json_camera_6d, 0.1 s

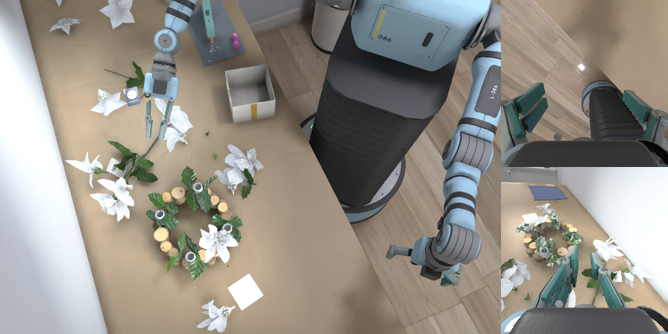R -249 -92 1159, -16 98 14, -98 -15 -12, 21. L 388 232 1034, 1 39 92, -92 -35 16, 120. Camera 1230, -1 -39 -92
{"right": {"position": [-0.249, -0.092, 1.159], "rotation": [0.095, 0.158, -0.983, -0.982, -0.147, -0.118], "gripper": 0.021}, "left": {"position": [0.388, 0.232, 1.034], "rotation": [-0.387, 0.852, -0.352, -0.922, -0.353, 0.160], "gripper": 0.120}}

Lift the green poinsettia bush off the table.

{"right": {"position": [-0.253, -0.090, 1.161], "rotation": [-0.052, 0.094, -0.994, -0.974, -0.224, 0.029], "gripper": 0.021}, "left": {"position": [0.388, 0.232, 1.034], "rotation": [-0.387, 0.852, -0.352, -0.922, -0.353, 0.160], "gripper": 0.120}}
